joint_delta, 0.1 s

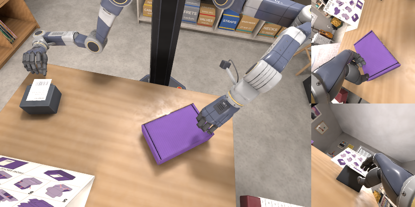R joints 93 34 11 45 89 -113 -98, 250 -594 844, 86 18 -47, 46 10 88, 28, tips 15 25 124, 21 69 125, 4 68 125, -12 69 121, -27 71 109. L joints 39 93 -94 83 105 -59 -24, 527 110 913, -6 13 -99, -43 89 14, 31, tips 15 -24 124, 21 -70 126, 4 -70 126, -13 -70 121, -28 -72 109. Torso joints 516. Base. Camera 786 -120 1475, -50 6 -86, 3 100 5

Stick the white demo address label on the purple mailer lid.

R470484501511504528491495t500504500i500496500m500497500r500496500l500496500 L500500500500500500500501t500500500i500500500m500500500r500500500l500500500 B500500500
